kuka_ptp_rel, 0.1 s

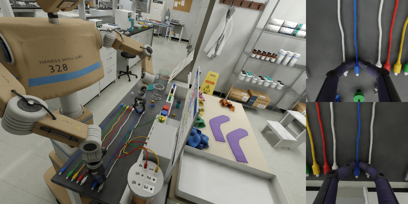R joints 70 4 -111 49 -60 -1 122, 429 -160 16, 0 0 -100, 96 29 0, 4, tips 0 -10 146, 0 11 147. L joints 58 61 -102 104 -53 -24 146, 256 386 16, 0 0 -100, -95 -32 0, 5, tips 0 11 146, 0 -11 146. Torso joints 617. Base. Camera 749 -362 752, -38 73 -57, 82 54 16

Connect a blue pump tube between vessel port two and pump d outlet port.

R: PTP_REL {A1 0.07, A2 0.09, A3 0.07, A4 0.21, A5 -0.08, A6 -0.07, A7 0.08}
R: GRIP(0.0)
R: SET_thumb({thumb_x 0.0, thumb_y 7.4, thumb_z -2.7})
R: SET_index({index_x 0.0, index_y -10.1, index_z -5.4})
L: GRIP(0.0)
L: SET_thumb({thumb_x 0.0, thumb_y -5.6, thumb_z -2.9})
L: SET_index({index_x 0.0, index_y 7.6, index_z -3.9})
